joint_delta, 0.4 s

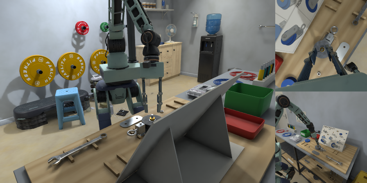R joints 6 28 16 115 -41 26 -117, 555 19 106, 32 -12 -94, -35 -94 1, 38. Torso joints 344. Base. Camera 1168 -242 424, -89 29 -35, 32 95 -4

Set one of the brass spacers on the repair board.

R492508490502490489513500 B500500500
